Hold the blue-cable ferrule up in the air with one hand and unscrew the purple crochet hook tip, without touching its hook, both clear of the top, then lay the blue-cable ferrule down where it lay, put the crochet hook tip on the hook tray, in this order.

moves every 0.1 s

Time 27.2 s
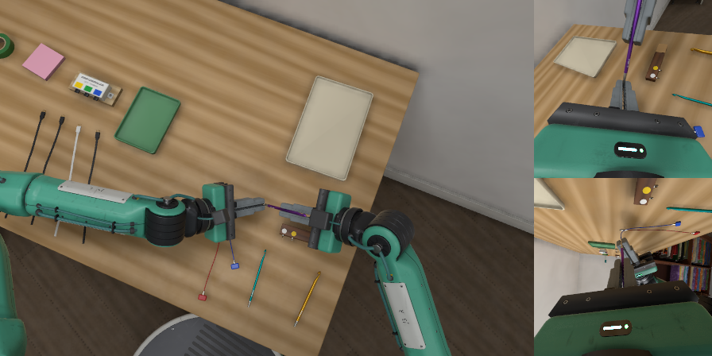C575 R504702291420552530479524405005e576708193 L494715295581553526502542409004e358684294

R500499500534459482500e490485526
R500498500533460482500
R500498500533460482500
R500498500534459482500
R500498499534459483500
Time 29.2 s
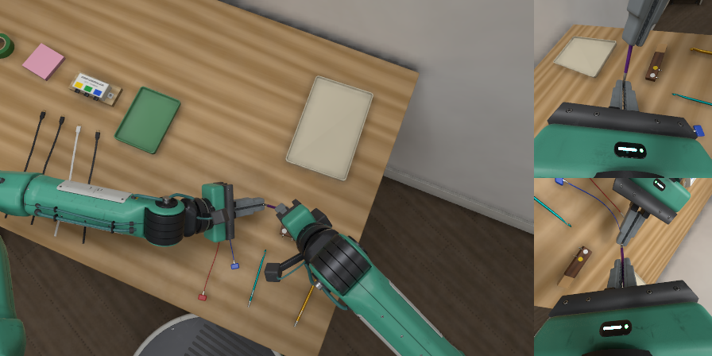C575 R503702290459573555444433548005e587689195 L494715295581553526502542409004e358684294

R501499497533459482500
R501499498532460482500
R501499498531461483500e510496485
R502499498526468486500e509490491
R502498498519477489500
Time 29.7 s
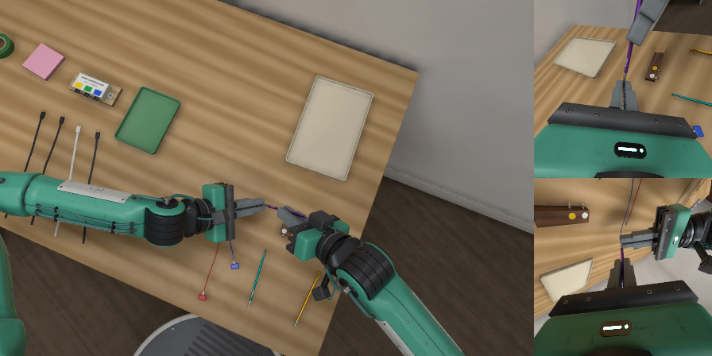C575 R504702290439556556421451463005e593688186 L494715295581553526502542409004e358684294

R501498498511487493500
R501498498505494497500
hold
hold
R501498498500500500513
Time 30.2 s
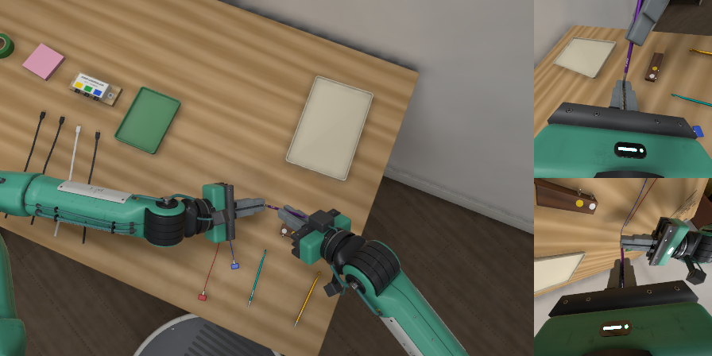C575 R504701290435553554424460449005e593688185 L494715294581552526502542409004e358684294

hold
hold
R500500499496504501500
R500500499491511504500
R499499499484520508500e497501505
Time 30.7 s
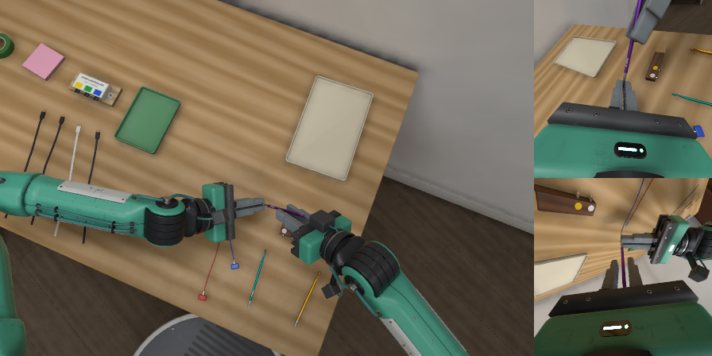C575 R504701290438555556422455457018e593687185 L494715295581553526502542409004e358684294

R498499499477529513500
R498499499472535516500
R498499500469539517500
R499499500467540517500
R499498500466541518500
